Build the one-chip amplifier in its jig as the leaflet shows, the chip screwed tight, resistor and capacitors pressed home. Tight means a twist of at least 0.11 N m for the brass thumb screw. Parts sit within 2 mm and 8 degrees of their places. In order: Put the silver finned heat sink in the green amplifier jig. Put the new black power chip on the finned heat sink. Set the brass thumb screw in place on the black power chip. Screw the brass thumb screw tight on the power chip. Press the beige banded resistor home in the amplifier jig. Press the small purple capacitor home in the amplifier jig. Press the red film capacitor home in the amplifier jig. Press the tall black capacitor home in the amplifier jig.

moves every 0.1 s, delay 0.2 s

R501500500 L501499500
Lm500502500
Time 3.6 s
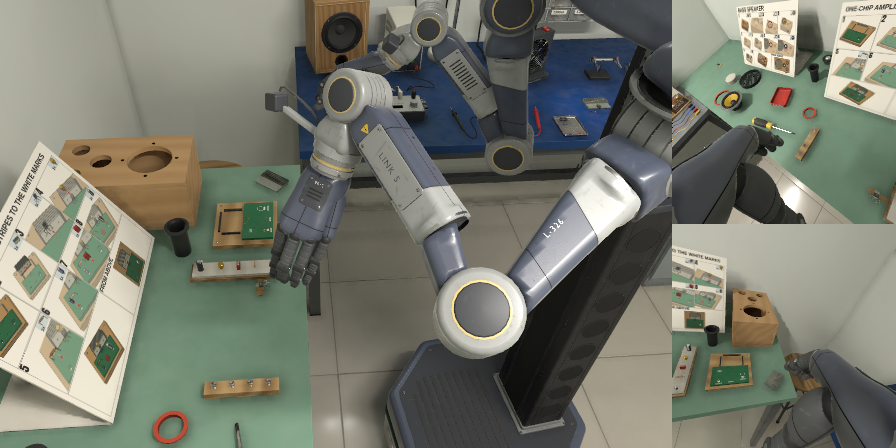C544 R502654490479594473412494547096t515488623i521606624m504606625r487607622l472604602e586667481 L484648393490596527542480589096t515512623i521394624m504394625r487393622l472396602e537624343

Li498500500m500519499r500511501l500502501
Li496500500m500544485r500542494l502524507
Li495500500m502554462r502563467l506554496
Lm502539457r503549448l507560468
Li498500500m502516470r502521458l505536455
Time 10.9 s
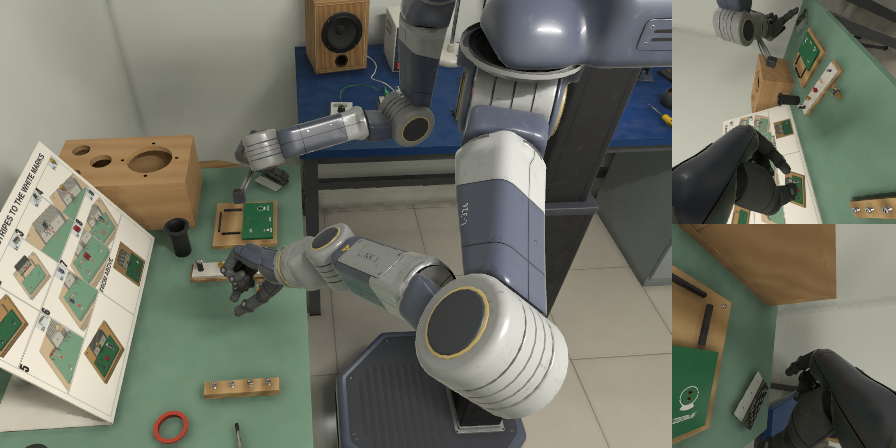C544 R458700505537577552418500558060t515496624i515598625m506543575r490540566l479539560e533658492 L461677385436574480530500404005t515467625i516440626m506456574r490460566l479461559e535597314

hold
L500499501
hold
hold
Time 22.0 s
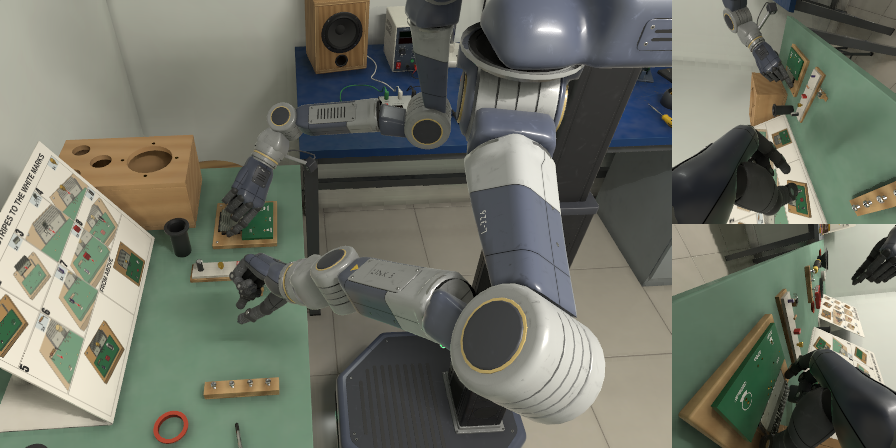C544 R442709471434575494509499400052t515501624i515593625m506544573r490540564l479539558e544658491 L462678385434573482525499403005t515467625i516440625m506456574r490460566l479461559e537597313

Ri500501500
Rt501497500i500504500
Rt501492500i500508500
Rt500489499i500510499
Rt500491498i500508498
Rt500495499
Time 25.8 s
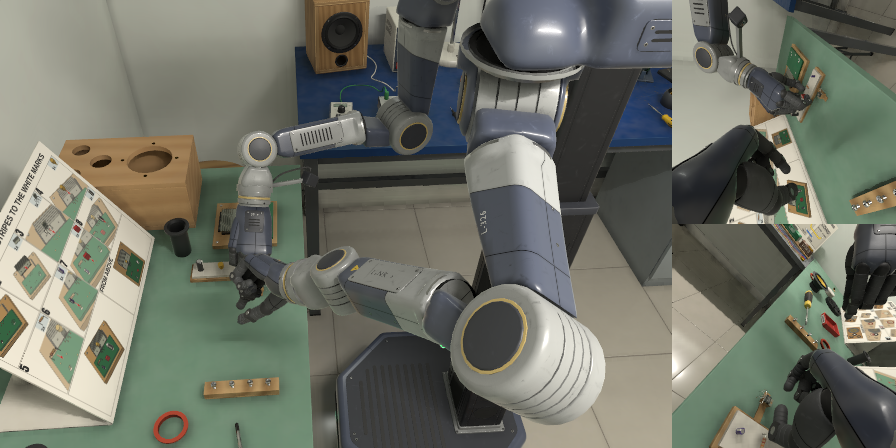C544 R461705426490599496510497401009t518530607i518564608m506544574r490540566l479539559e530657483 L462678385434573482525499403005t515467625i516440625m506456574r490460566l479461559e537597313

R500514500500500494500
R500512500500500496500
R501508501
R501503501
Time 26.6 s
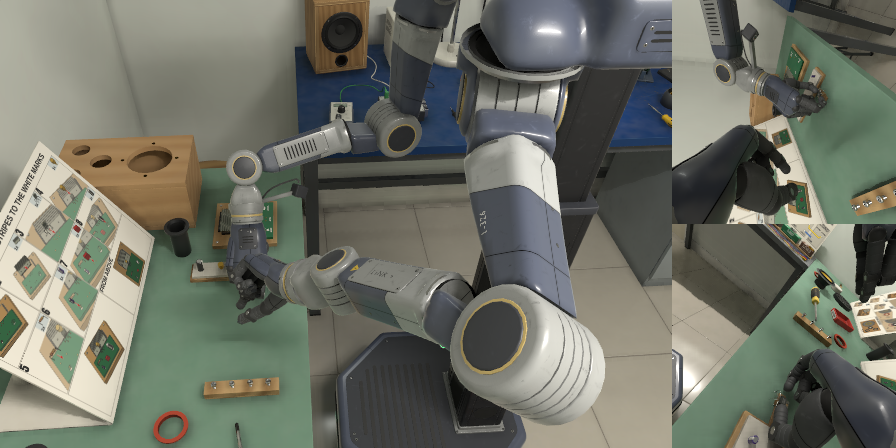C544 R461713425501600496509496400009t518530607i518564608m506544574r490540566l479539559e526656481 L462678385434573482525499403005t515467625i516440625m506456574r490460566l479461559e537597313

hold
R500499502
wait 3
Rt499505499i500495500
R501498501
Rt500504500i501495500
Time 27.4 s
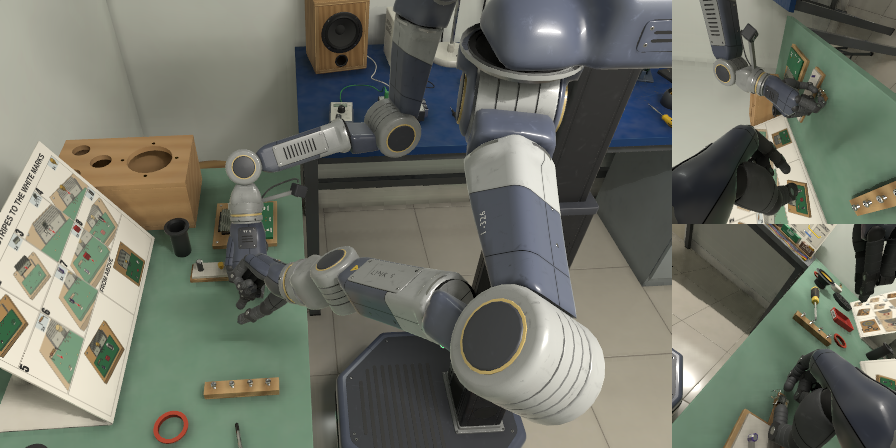C544 R461713425500600496509496400008t518530607i518564608m506544574r490540566l479539559e525656481 L462678385434573482525499403005t515467625i516440625m506456574r490460566l479461559e537597313

Ri500495500
Ri500495500
Rt500501500i500495500
Rt500499500i500499500
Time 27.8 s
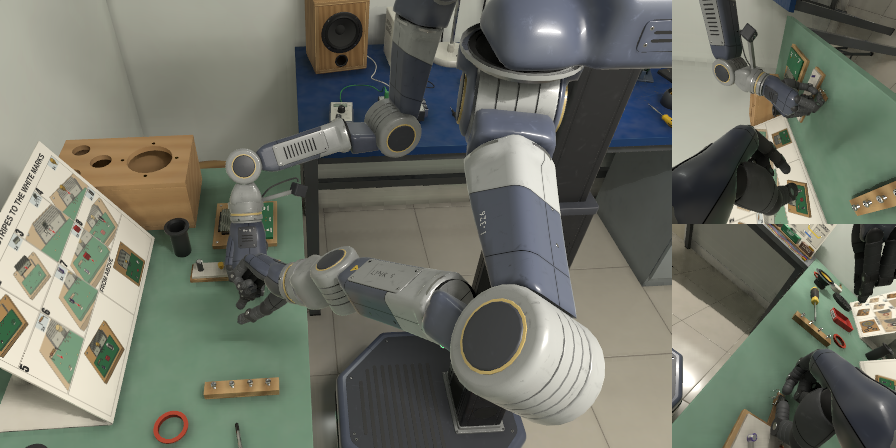C544 R461712425500600496509496400000t518535607i518557608m506544574r490540566l479539559e526656481 L462678385434573482525499403005t515467625i516440625m506456574r490460566l479461559e537597313

Rt500501498i500498498m500500499r500500499
Rt501504497i501496497m500500497r500500497l500500498
Rt501507497i502493497l501500497
Ri501493497m500500497r500500497
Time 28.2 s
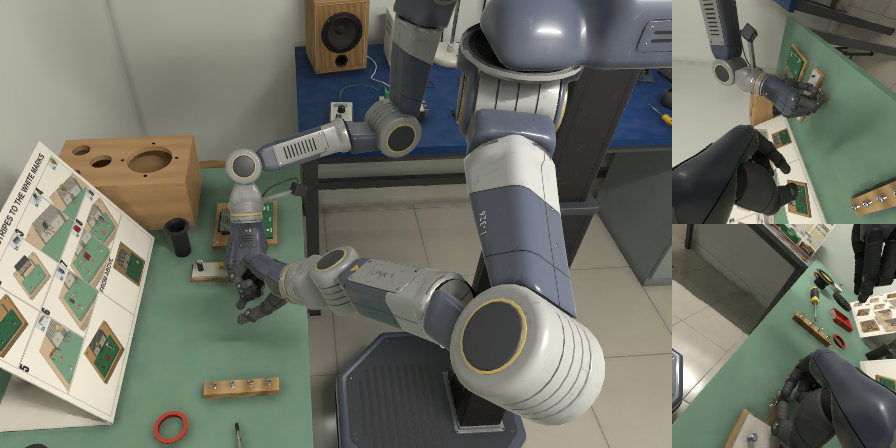C544 R461712425500600496509496400000t517535606i519556608m506544574r490540566l479539559e526656481 L462678385434573482525499403005t515467625i516440625m506456574r490460566l479461559e537597313

Rm500500497r500500497l501501498
Rm500500497r500500497l501500498
Rm500500497r500500497l500500498
Rm500500497r500500497l500500498
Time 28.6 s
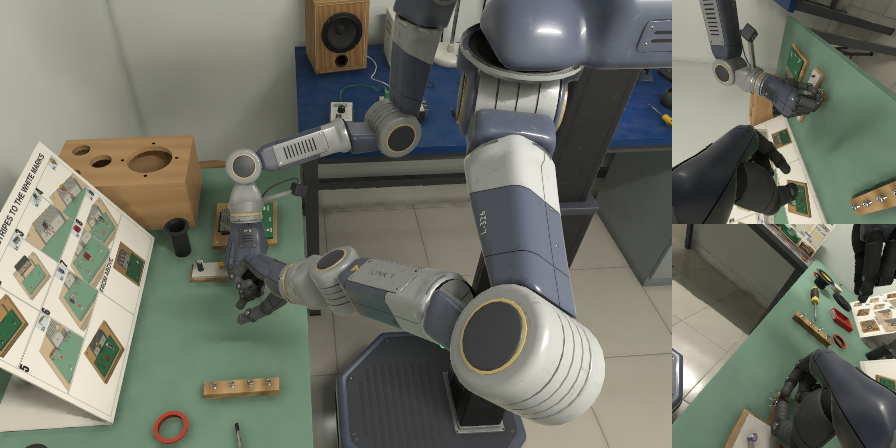C544 R461712425500600496509496400000t518534607i519555608m506544570r490540562l479540556e526656481 L462678385434573482525499403005t515467625i516440625m506456574r490460566l479461559e537597313

R501496501
R501490501m500500497r500501498l500501498
R500486503
R499484506
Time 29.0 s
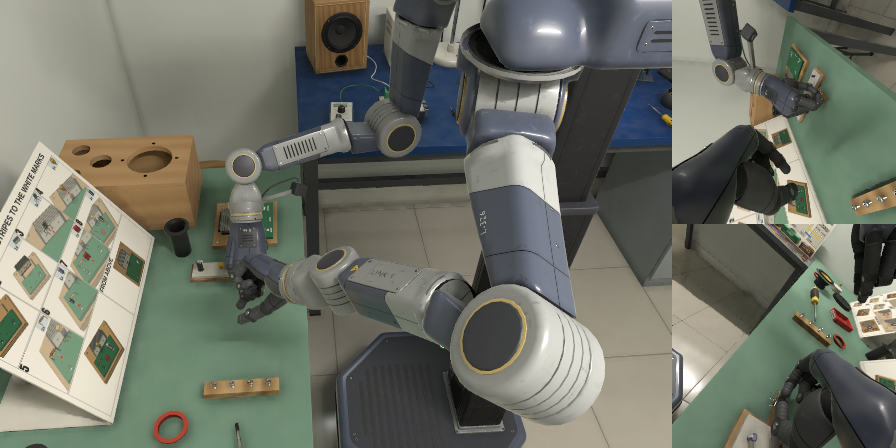C544 R461711425500600496509496400000t518534607i519555608m506544566r490540559l479540553e526656481 L462678385434573482525499403005t515467625i516440625m506456574r490460566l479461559e537597313

R496485513m500501498r500501499l500501499
R493488522
R489492533
R486496542r499501499
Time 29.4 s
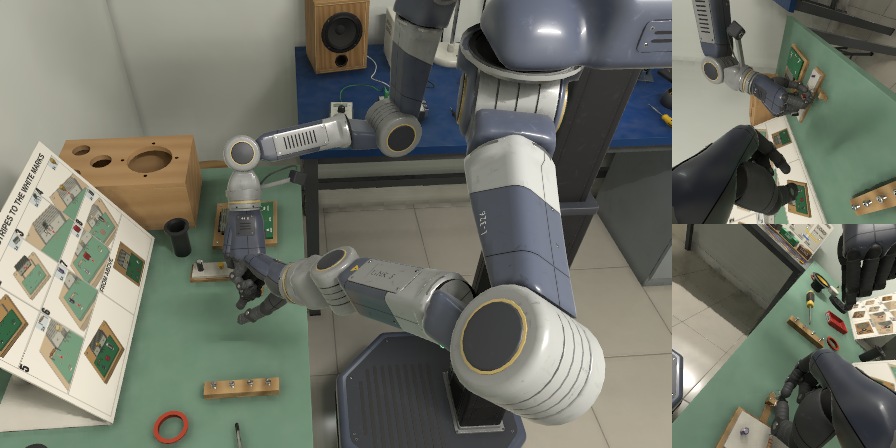C544 R460705429500600496509496400001t518534607i519555608m506545563r490541557l478541552e525656482 L462678385434573482525499403005t515467625i516440625m506456574r490460566l479461559e537597313

R484498547
R484499549
R484501549
R484501547
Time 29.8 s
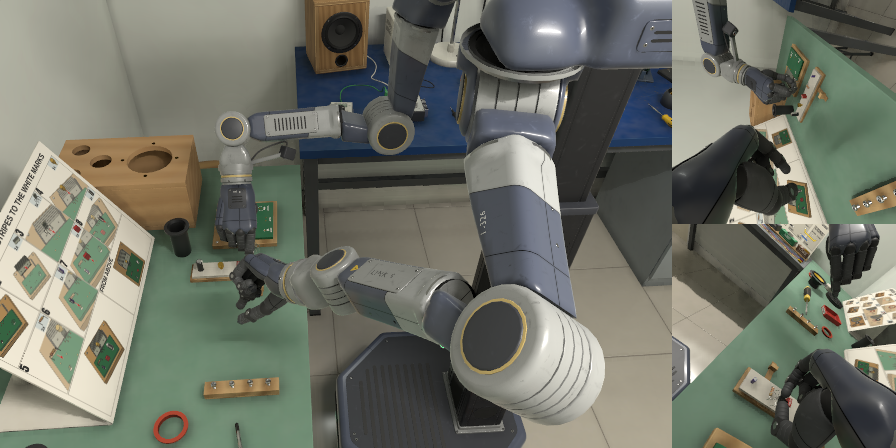C544 R453703447500600496509496401001t518534607i519555608m506545563r490542556l478542551e521655483 L462678385434573482525499403005t515467625i516440625m506456574r490460566l479461559e537597313

R487503540
R490506531
R494510521
R497512512
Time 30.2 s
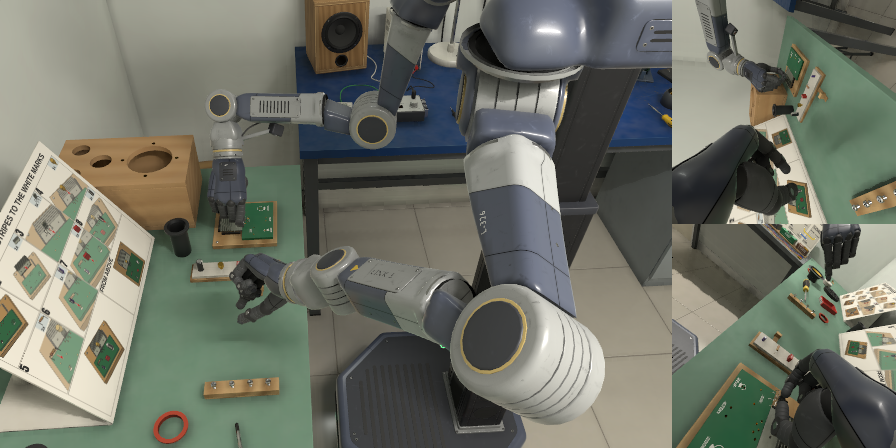C544 R447705466501600496509496401001t518534607i519555608m506545563r490542556l478542551e514654486 L462678385434573482525499403005t515467625i516440625m506456574r490460566l479461559e537597313

R499509505
R500504502500500501500
hold
hold
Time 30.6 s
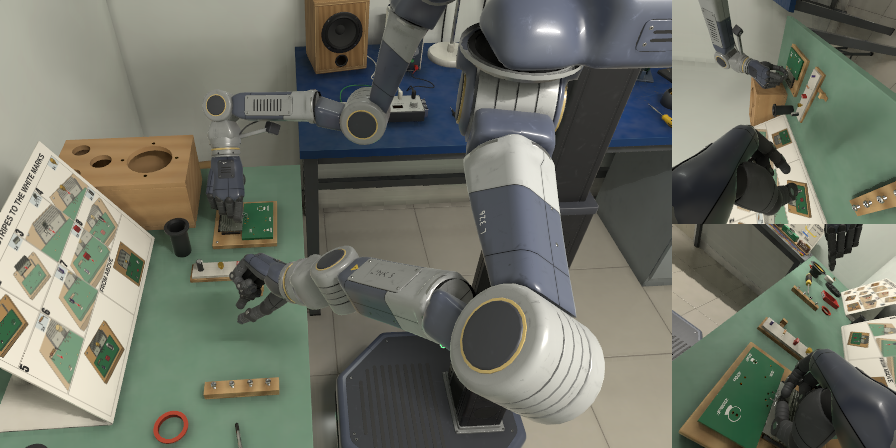C544 R445709470500600496509496401001t518534607i519555608m506545563r490542556l478542551e513653486 L462678385434573482525499403005t515467625i516440625m506456574r490460566l479461559e537597313

hold
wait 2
R502500500
hold
hold
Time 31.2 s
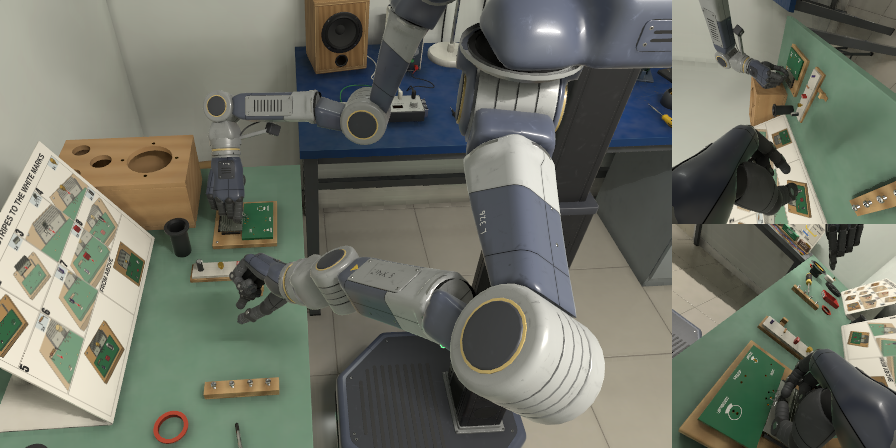C544 R445709470500600496509496401001t518534607i519555608m506545563r490542556l478542551e513653486 L462678385434573482525499403005t515467625i516440625m506456574r490460566l479461559e537597313

hold
R500500499502501500500
R500501499504502500500
R501501499505502500500
R500501499504501500500
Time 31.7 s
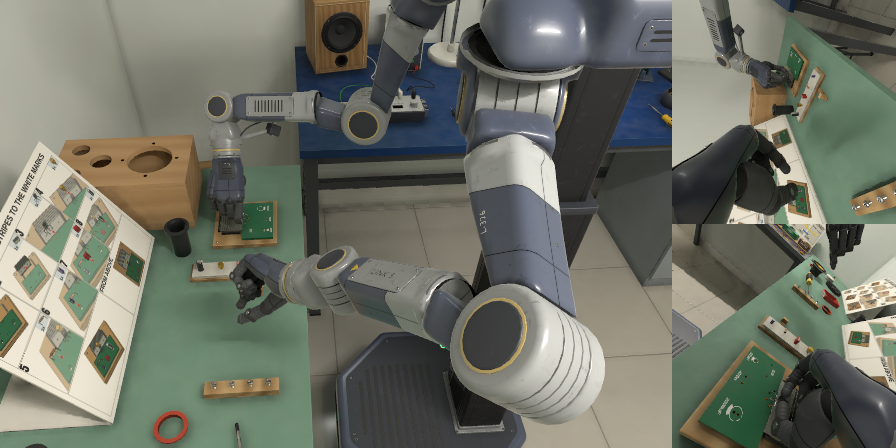C544 R445709470500600498508498400001t518534607i519555608m506545563r490542556l478542551e514653486 L462678385434573482525499403005t515467625i516440625m506456574r490460566l479461559e537597313

hold
R501500500501500500500
hold
hold
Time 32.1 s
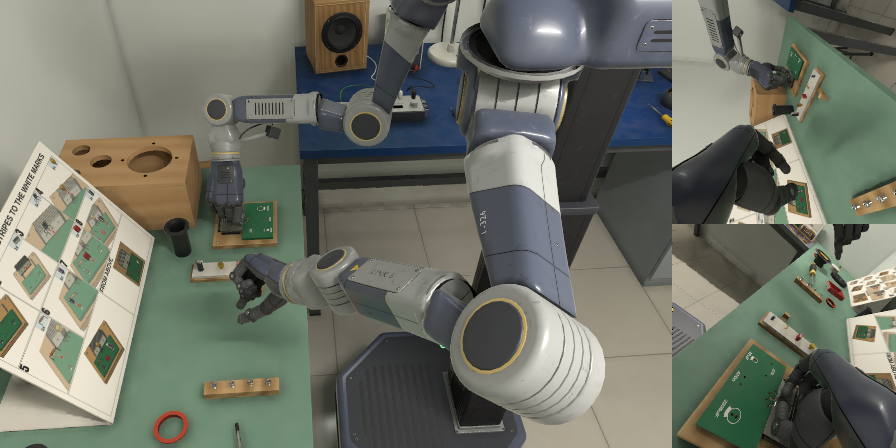C544 R445710470500600503507503400001t518534607i519555608m506545563r490542556l478542551e514653486 L462678385434573482525499403005t515467625i516440625m506456574r490460566l479461559e537597313

R501499501500500499500
hold
R501500501501500499500
R501500501
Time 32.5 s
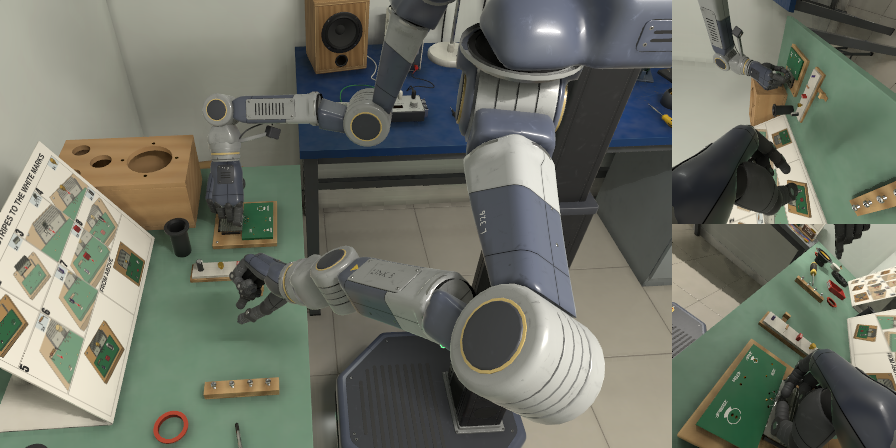C544 R445710470501600504507503400001t518534607i519555608m506545563r490542556l478542551e514653486 L462678385434573482525499403005t515467625i516440625m506456574r490460566l479461559e537597313

hold
hold
R501500501
R501501501
R501502501
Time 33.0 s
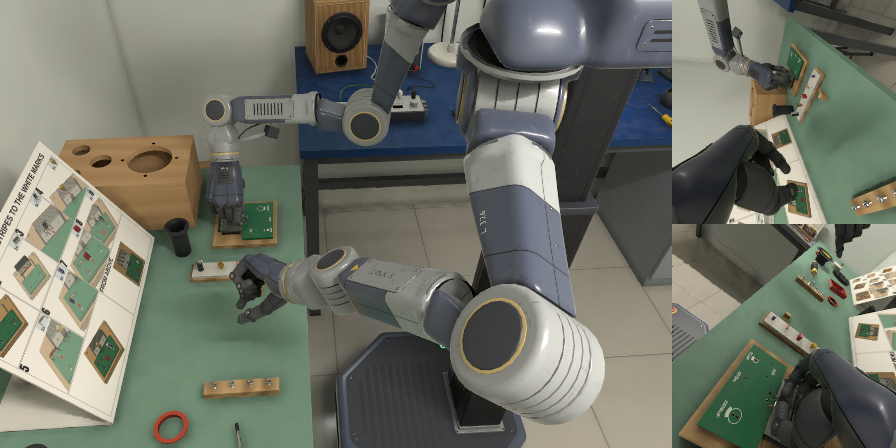C544 R445710470502600504507504400001t518534607i519555608m506545563r490542556l478542551e513653486 L462678385434573482525499403005t515467625i516440625m506456574r490460566l479461559e537597313

R501502501
hold
hold
hold
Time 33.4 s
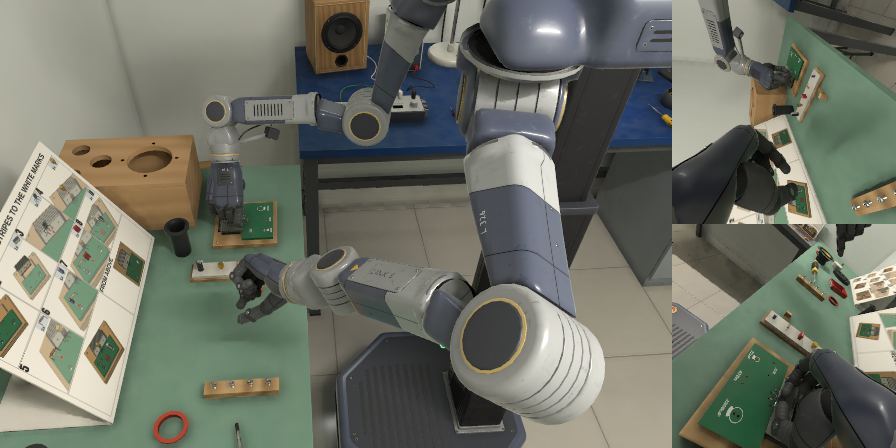C544 R445711470502600504507504400001t518534607i519555608m506545563r490542556l478542551e513653486 L462678385434573482525499403005t515467625i516440625m506456574r490460566l479461559e537597313

Rt500504498i500497499
Rt501500500i500499500
Rt500498500i500502500
Rt500497500i500503499
Rt500495500i499507500m500500501r500500501l500500501
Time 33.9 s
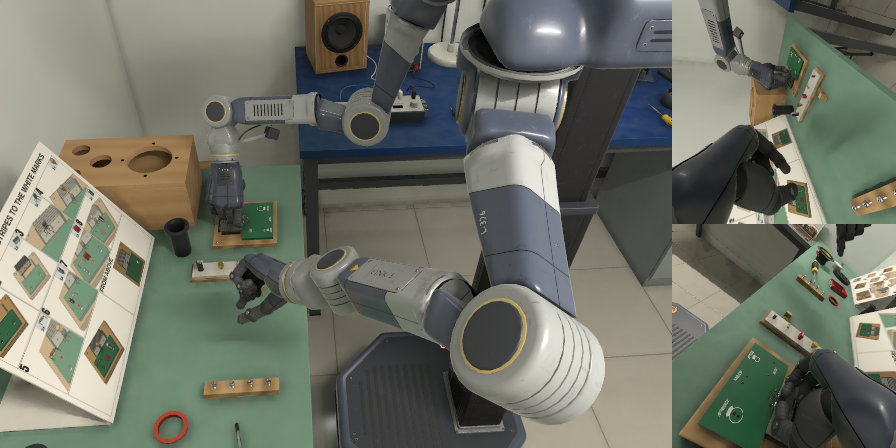C544 R445711470502600504507504400001t518534607i519555609m506545563r490542556l478542551e513653486 L462678385434573482525499403005t515467625i516440625m506456574r490460566l479461559e537597313

Ri499508500m500499505r500499502l501498503
Rm500500506r500498506l500499503
Rm500500506r500499504l501498505
Rm500500506
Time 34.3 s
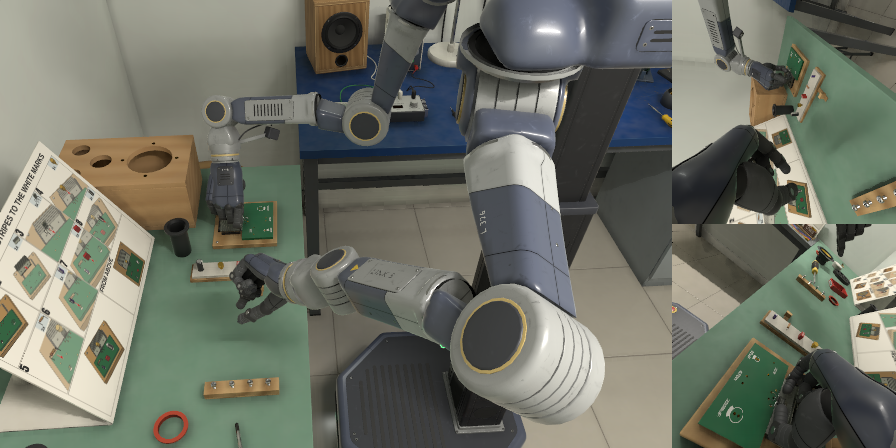C544 R445711470502600504507504400009t518529607i518563608m506544566r490541558l478540553e513653486 L462678385434573482525499403005t515467625i516440625m506456574r490460566l479461559e537597313

Rt500501500m500499505r500500502l500500503
Rl500500502
Ri500499500r500500502
Rm500500501r500500502l501500501
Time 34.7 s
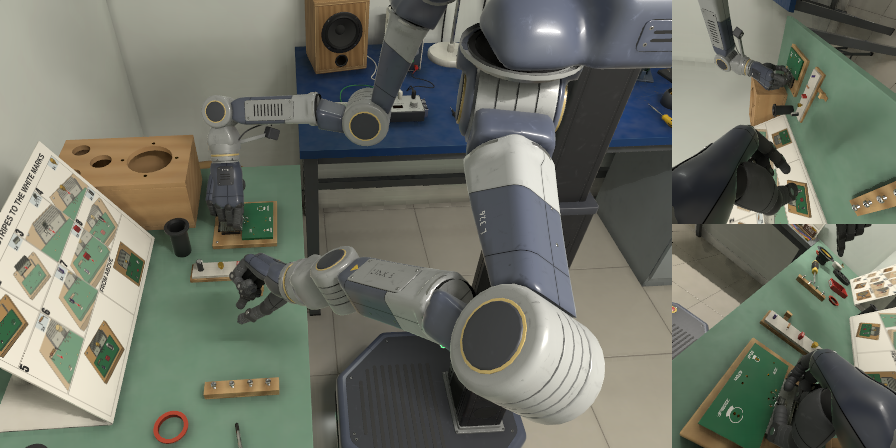C544 R445711470502600504507504400009t518530607i518565608m506544573r490540563l478539558e513653486 L462678385434573482525499403005t515467625i516440625m506456574r490460566l479461559e537597313

R501497500r500500502l501500501
R501491500499498500500r500500502
R500485497499496500500
R499483493499494501500
R499485483499493500500
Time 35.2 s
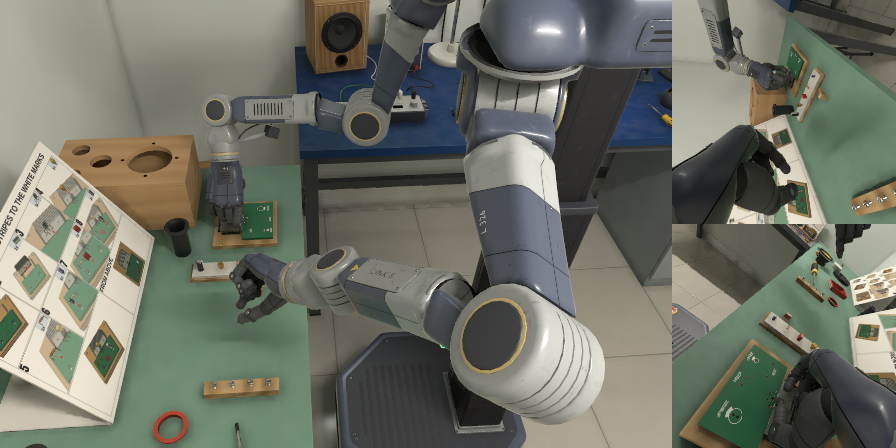C544 R445708470502600504509504400008t518530607i518564608m506544574r490540566l479539559e513653486 L462678385434573482525499403005t515467625i516440625m506456574r490460566l479461559e537597313

R497488471499493500500
R495491462499493500500e488493486
R494494455499493500500
R494496453499493501500
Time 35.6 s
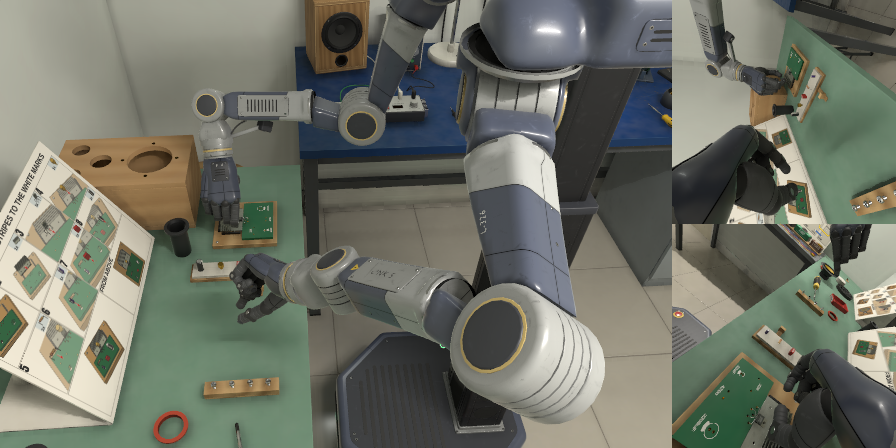C544 R444702460501600503519503402008t518530607i518564608m506544574r490540566l479539559e509651482 L462678385434573482525499403005t515467625i516440625m506456574r490460566l479461559e537597313

R495498457499493501500
R496502466498493500500
R497508478498493500500
R499512488499494501500
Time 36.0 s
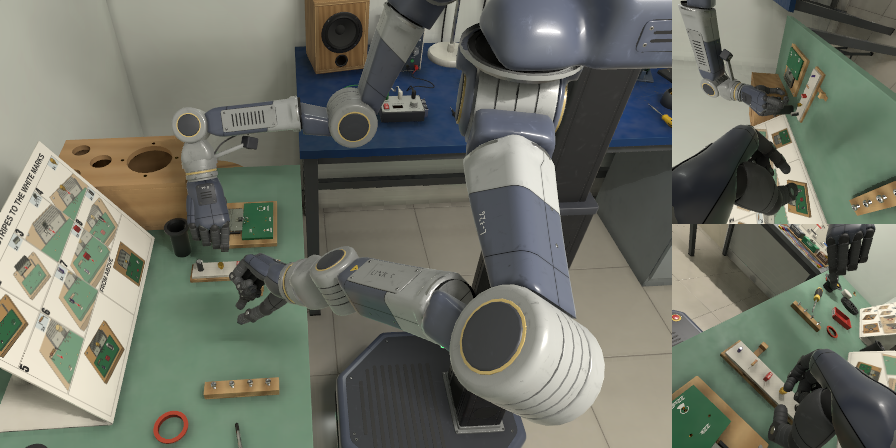C544 R441701441500600502530502405008t518530607i518564608m506544574r490540566l479539559e503647476 L462678385434573482525499403005t515467625i516440625m506456574r490460566l479461559e537597313

R500514495499496501500
R501514500499497500500
R501511501499498500500
R501507501
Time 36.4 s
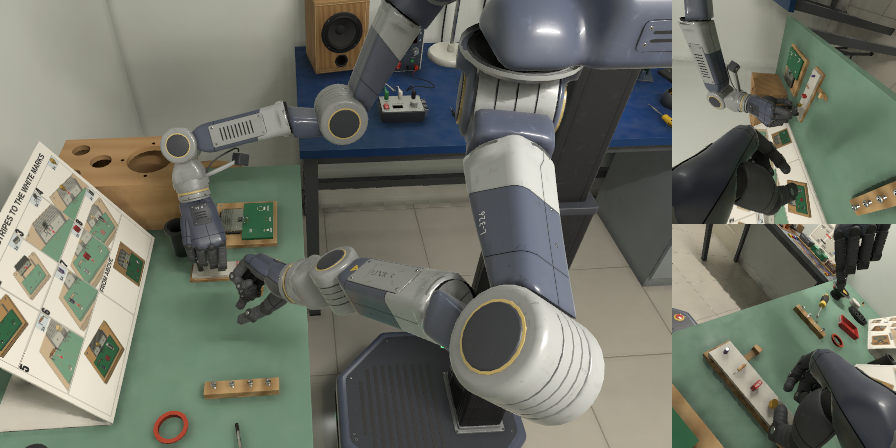C544 R440707435500600501537500407008t518530607i518564608m506544574r490540566l479539559e499644475 L462678385434573482525499403005t515467625i516440625m506456574r490460566l479461559e537597313

R501504501
hold
hold
hold
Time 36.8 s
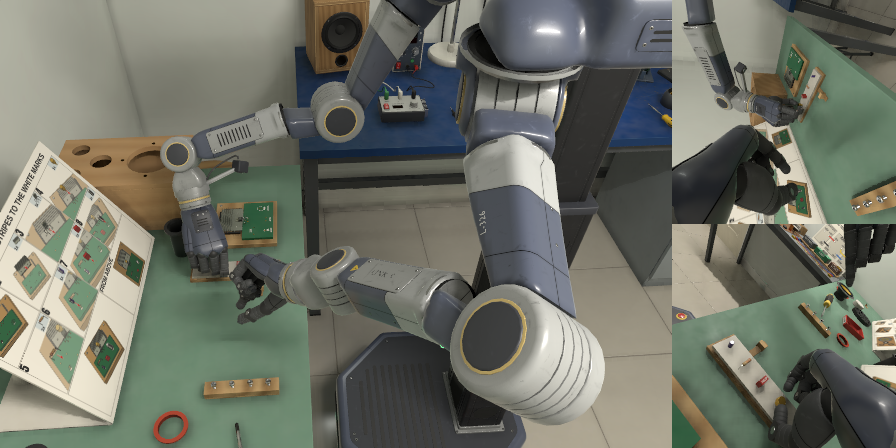C544 R440710435500600500538500408008t518530607i518564608m506544574r490540566l479539559e498644475 L462678385434573482525499403005t515467625i516440625m506456574r490460566l479461559e537597313

Rt500505500i501495500
R501498502
Ri501495500
Ri500495500
Ri500495500
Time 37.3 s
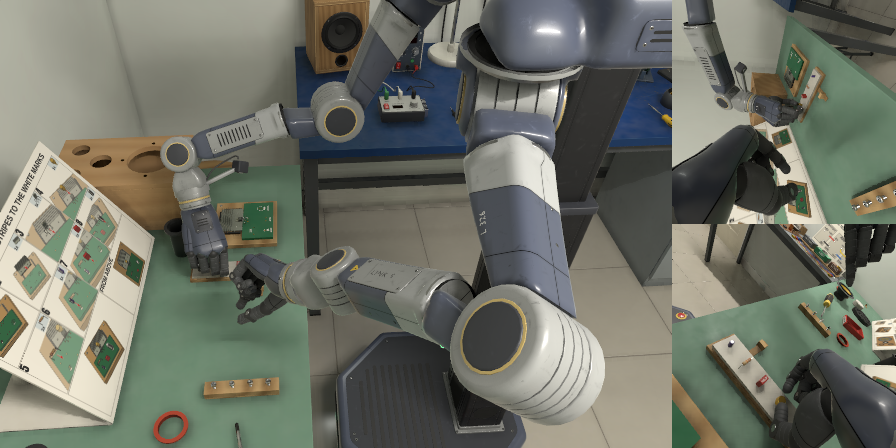C544 R440710436500600500538500408002t518534607i519560608m506544574r490540566l479539559e498644475 L462678385434573482525499403005t515467625i516440625m506456574r490460566l479461559e537597313

Rt499502500i500495500
Rt500500498i501498498
Rt500504496i501496497m500500497r500500497l500500498
Rt501506495i501494495
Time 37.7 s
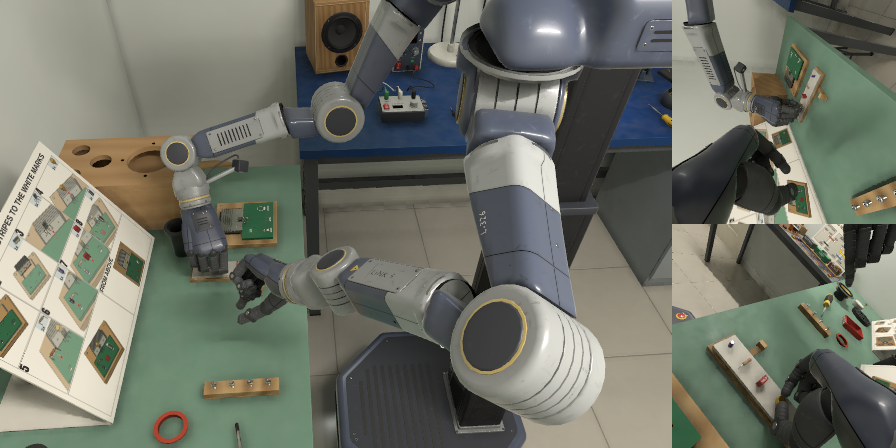C544 R440710436500600500538500408000t518534608i518556609m506544574r490540566l479539559e498644475 L462678385434573482525499403005t515467625i516440625m506456574r490460566l479461559e537597313

Ri501495497m500500497r500500497l501500497
Rt500508497i501493497m500500497r500500497
Rm500500497l501501498
Rm500500497r500500497l500500498
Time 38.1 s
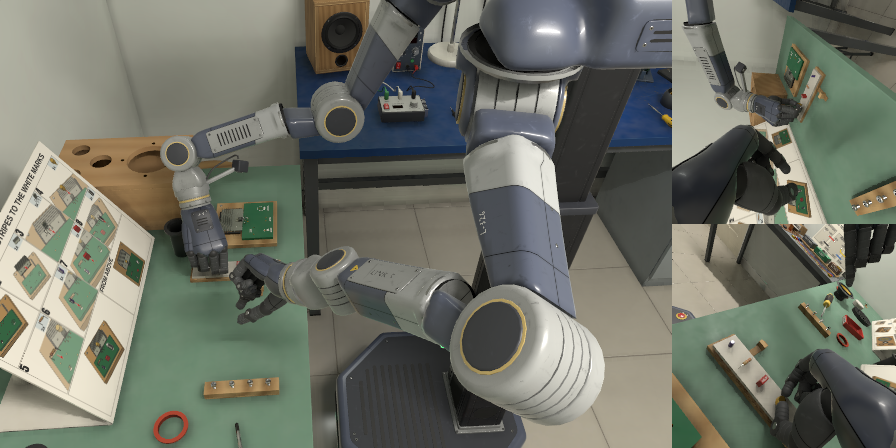C544 R440710436500600500538500408001t518534606i519556608m507544571r490540563l479539557e498644475 L462678385434573482525499403005t515467625i516440625m506456574r490460566l479461559e537597313

hold
Rt501507496m500500497r500501497l500500498
R501496501500499500500
R501490501500497500500m500500497r500501498l500501498
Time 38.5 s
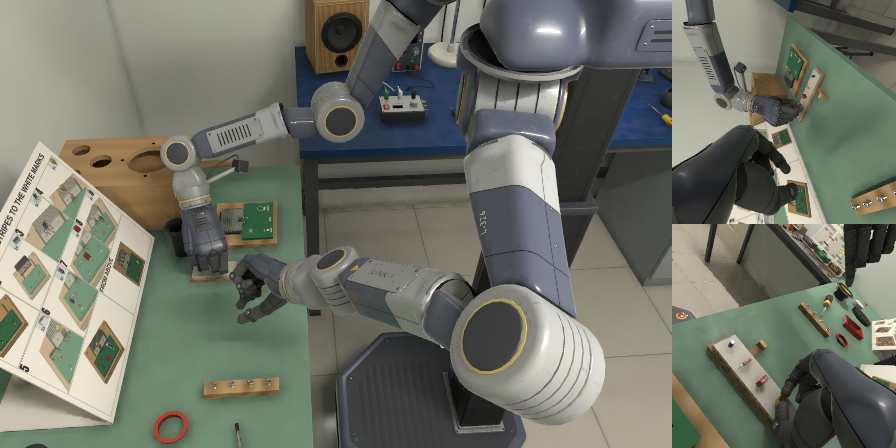C544 R440710436500600500538500408000t518534607i518556608m507544567r490540559l479540554e498644475 L462678385434573482525499403005t515467625i516440625m506456574r490460566l479461559e537597313

R501485502500494501500
R502483505500490500500m500501498r500501498l500501498
R503484512500487500500
R503487522500484500500
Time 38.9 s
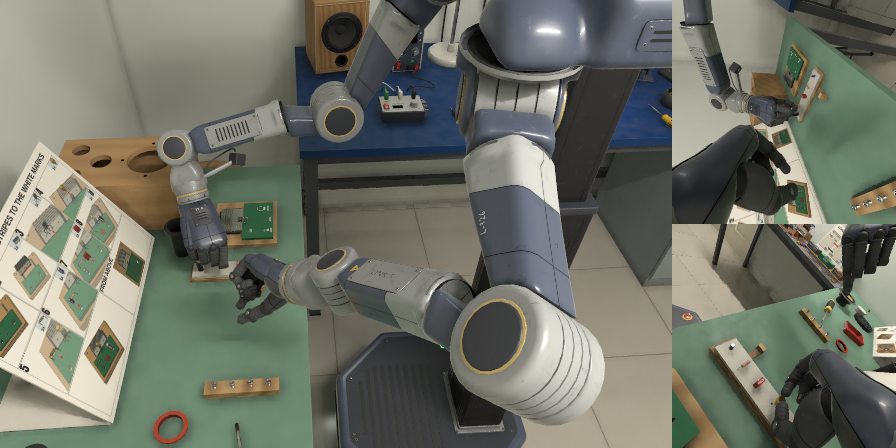C544 R440704436500600500547500412001t518534607i518556608m507544564r490541557l478541552e497643475 L462678385434573482525499403005t515467625i516440625m506456574r490460566l479461559e537597313

R504491532500481500500
R506495541500480500500
R507498546500480499500
R507500547500480499500
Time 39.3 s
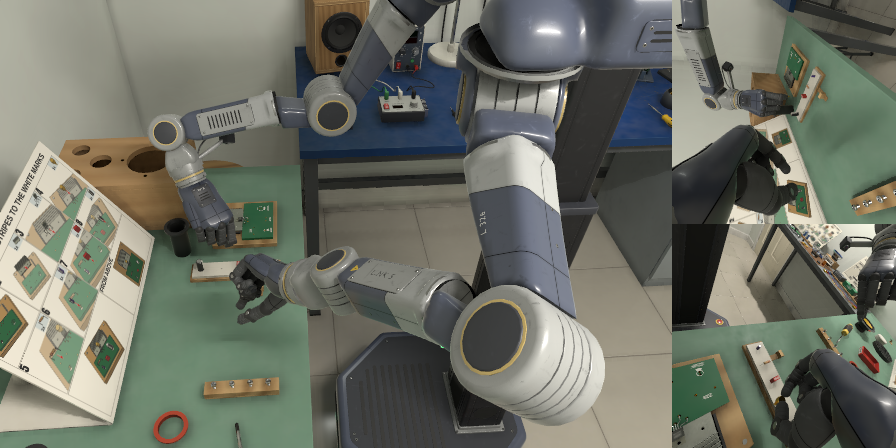C544 R442700449499600500569500427001t518534607i518556609m507545563r490542556l478541551e494642479 L462678385434573482525499403005t515467625i516440625m506456574r490460566l479461559e537597313

R505502542500481500500
R504506533500483500500
R503509522501487500500
R503511512501491500500
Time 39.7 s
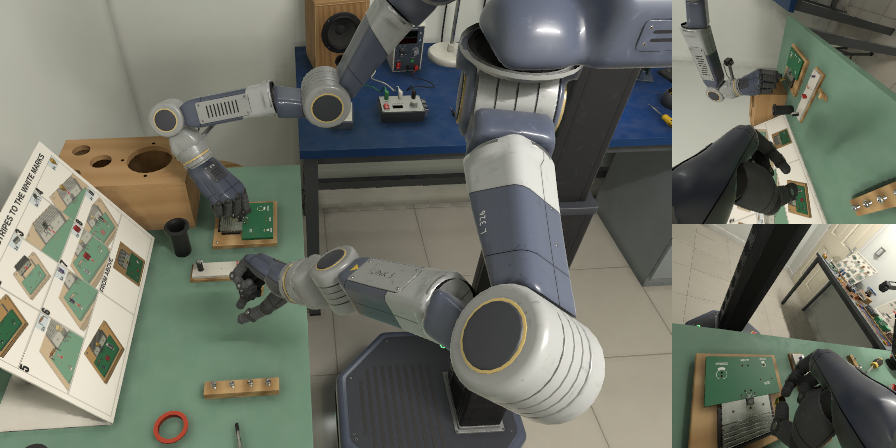C544 R443702467500600499586500449001t518534607i518556609m507545563r490542556l478541551e492641486 L462678385434573482525499403005t515467625i516440625m506456574r490460566l479461559e537597313

R502509505500495500500
R501504502500498500500
R501501501
hold
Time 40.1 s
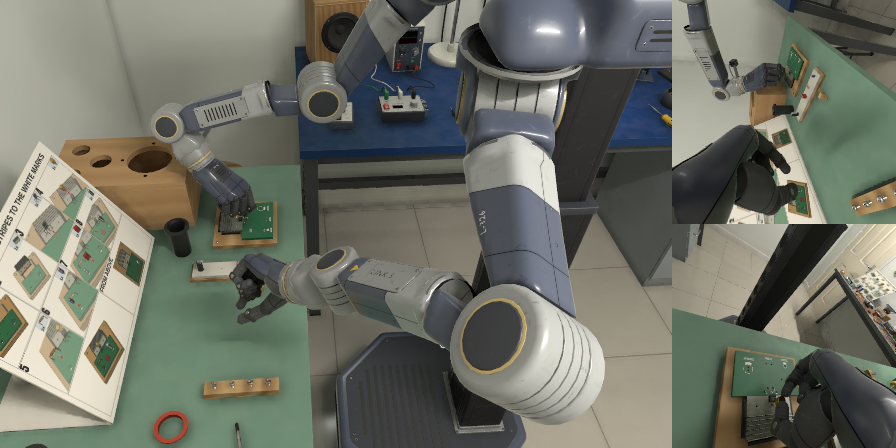C544 R444706470500600499590500457001t518534607i518556609m507545563r490542556l478541551e491640487 L462678385434573482525499403005t515467625i516440625m506456574r490460566l479461559e537597313

hold
R502500500
R502501500
R501501500
R501500500
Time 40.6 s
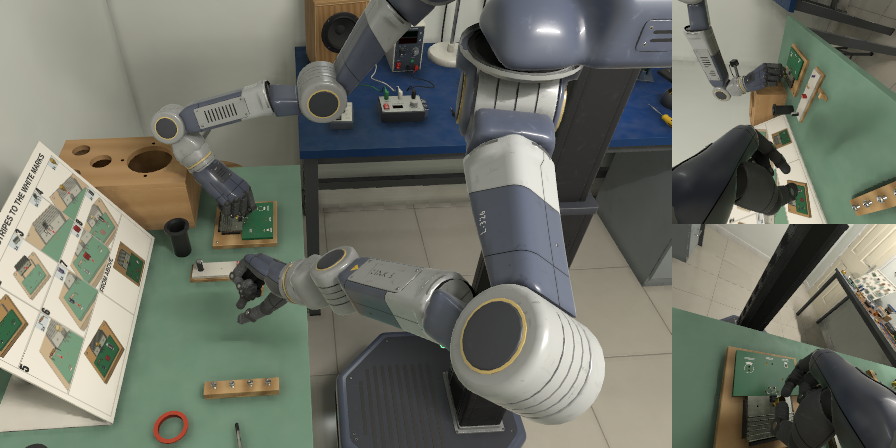C544 R444706470500600500590500457001t518534607i518556609m507545563r490542556l478541551e491640487 L462678385434573482525499403005t515467625i516440625m506456574r490460566l479461559e537597313

hold
hold
R501500501
R501501501
R501501501
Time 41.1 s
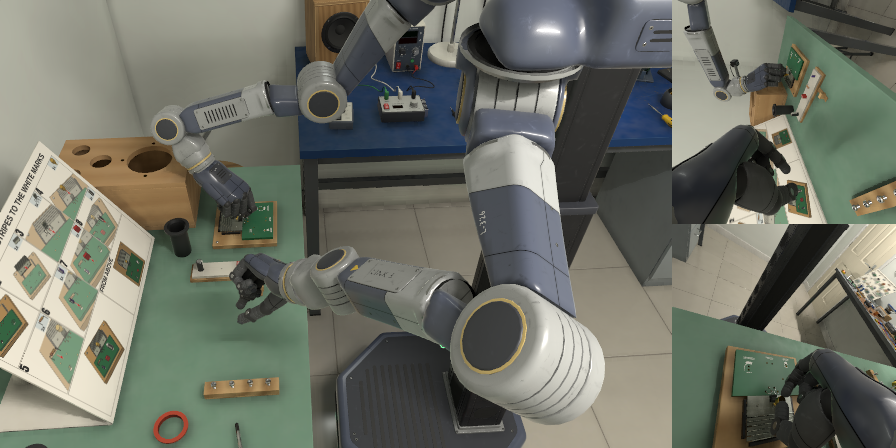C544 R444706470500600500590500457001t518534607i518556609m507545563r490542556l478541551e491640487 L462678385434573482525499403005t515467625i516440625m506456574r490460566l479461559e537597313

R501502501
R501502501
R501502501
Rt500506497m500500499r499501500l500501500
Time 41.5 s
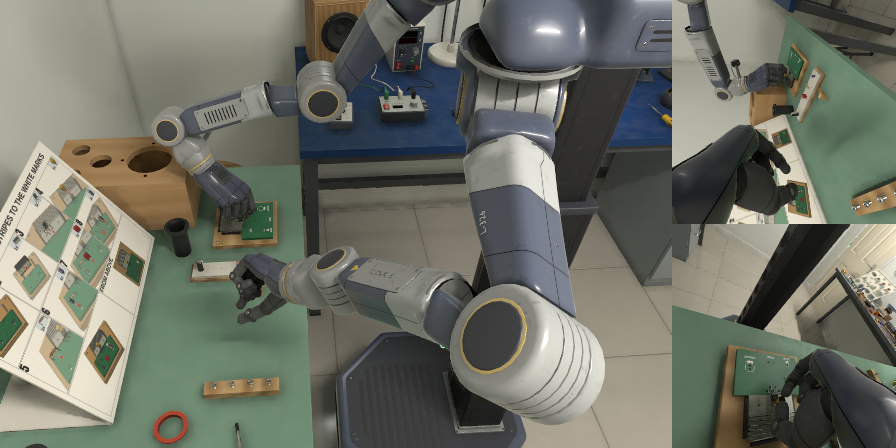C544 R444707470500600500590500457001t518534607i518556609m507545563r490542556l478541551e491640487 L462678385434573482525499403005t515467625i516440625m506456574r490460566l479461559e537597313

Rt500505497i501494496
Ri501495497
Rt500503499i501496498m500500501
R501500501500502500500m500500502r500500501l501499501
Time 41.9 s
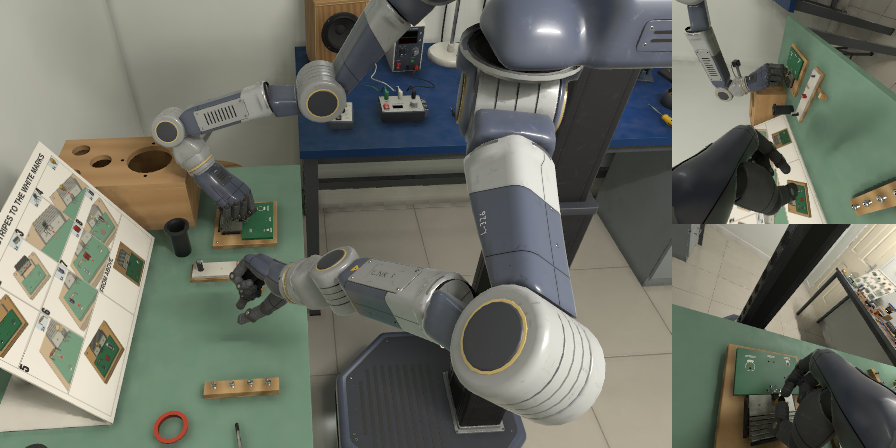C544 R444708470500600500590500457001t518534606i519556608m507545562r490543556l478542551e491640487 L462678385434573482525499403005t515467625i516440625m506456574r490460566l479461559e537597313

R501500501500516500500t500504498i501496497
R500501501500532500500t500505498i501495497
R500500501500544500500t501505498i501496498
R500500501500552500500
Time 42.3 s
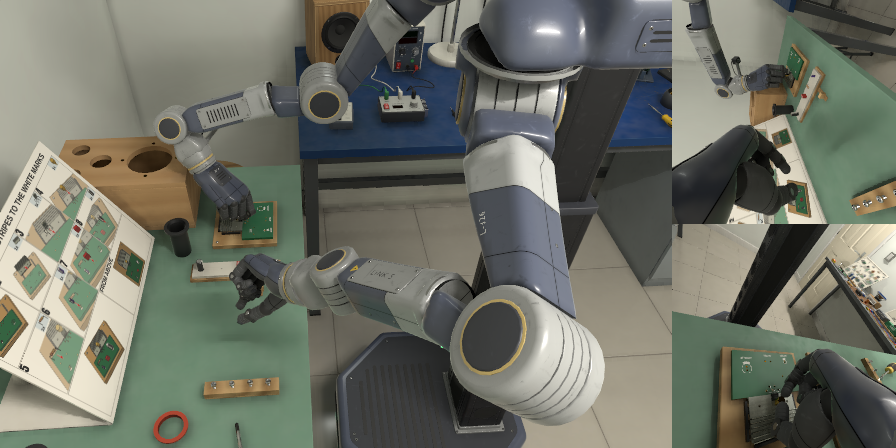C544 R444708470500600500578500437001t517534607i519556608m507545564r490542557l478541552e494643488 L462678385434573482525499403005t515467625i516440625m506456574r490460566l479461559e537597313

R500501502500555500500t502506497i501495497m500500499r500500499
R500501502500556500500t502507497i501494497l500501499
R500501502500556501500t502507496i501493496r500501499
R501501503500555501500t502508496m500500499
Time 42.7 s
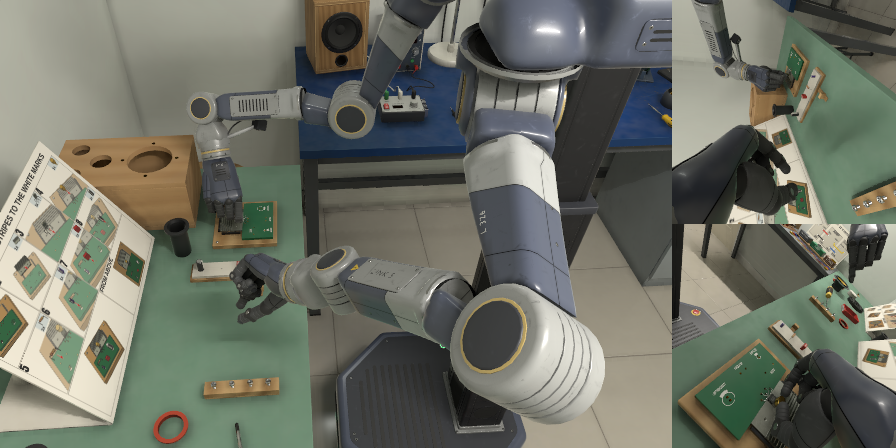C544 R443708470500600500509500400001t517534607i519556608m507545564r490542557l478541552e512653487 L462678385434573482525499403005t515467625i516440625m506456574r490460566l479461559e537597313

R502501503499553500500
R502501503499548500500
R502501502500530501500
hold
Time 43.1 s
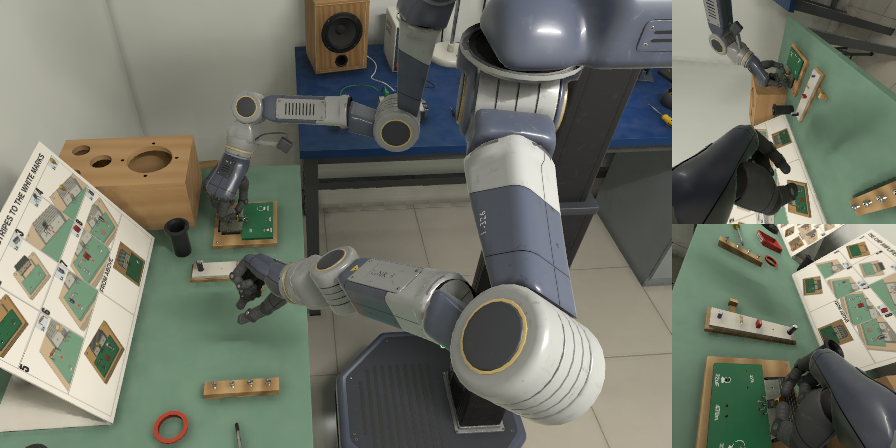C544 R443708471500600500436500423001t517534607i519556608m507545563r490543556l478542551e533658488 L462678385434573482525499403005t515467625i516440625m506456574r490460566l479461559e537597313

hold
hold
R502501501500515500500
R502501502500530499500
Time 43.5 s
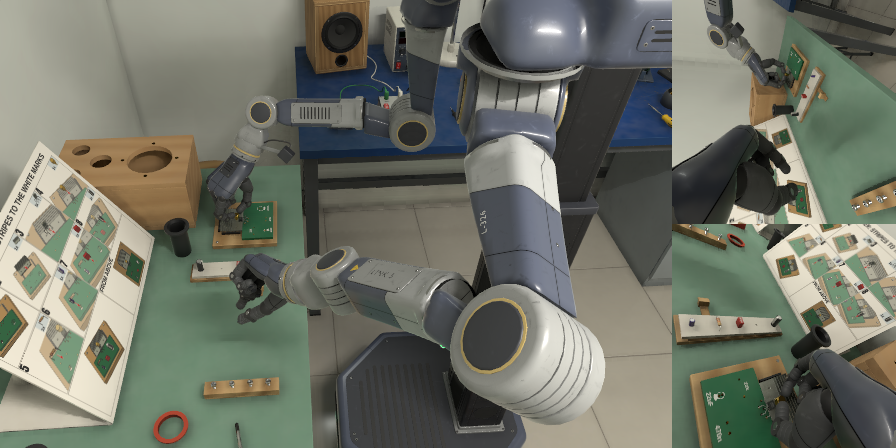C544 R443708471499600500429499430001t518534607i519556608m507545563r490543556l478542551e536658488 L462678385434573482525499403005t515467625i516440625m506456574r490460566l479461559e537597313

R503501502500535499500
R503501501500536500500
R503501501500537500500
R503501501500537500500
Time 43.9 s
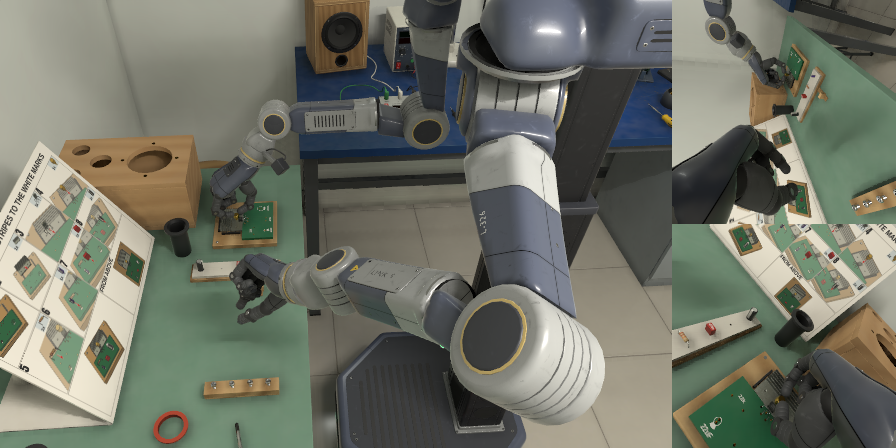C544 R443708471500600500404500471001t518534607i519556608m507545563r490543556l478542551e544658492 L462678385434573482525499403005t515467625i516440625m506456574r490460566l479461559e537597313

R503501501500536500500
R503501500501539500500
R503501500501544500500
R503501500500548500500
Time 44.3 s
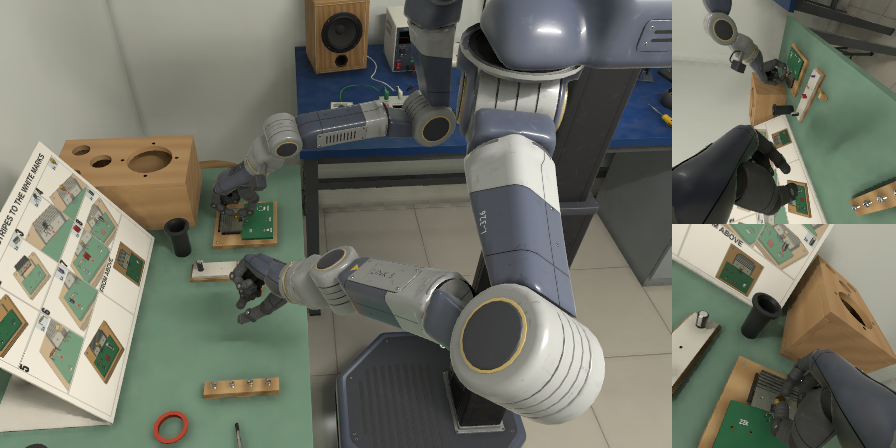C544 R444708472500600499404500527001t518534607i519556608m507545563r490543556l478542551e543658492 L462678385434573482525499403005t515467625i516440625m506456574r490460566l479461559e537597313

R503501500500550500500
R503501500500551499500e464495469
R503501500500551499500
R503501499501551499500
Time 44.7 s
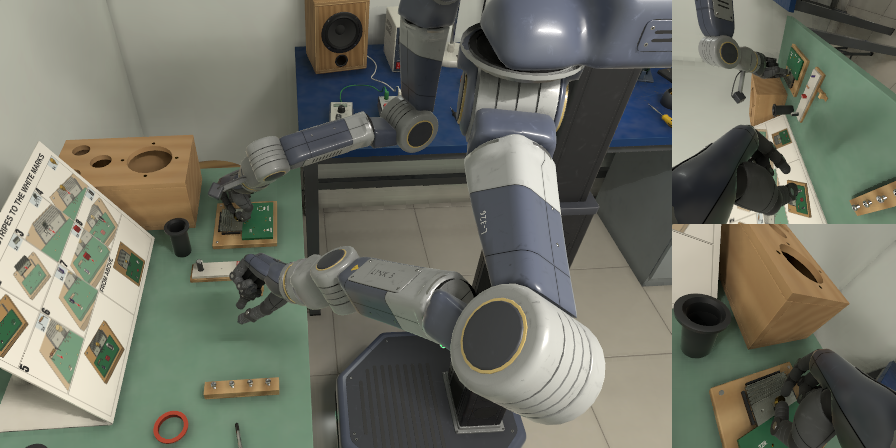C544 R444708472499600499447500585001t518534607i519556608m507545563r490543556l478542551e530657484 L462678385434573482525499403005t515467625i516440625m506456574r490460566l479461559e537597313

R503501499500551499500
R503500499500548499500
R502500499500541499500
R502500500500530500500
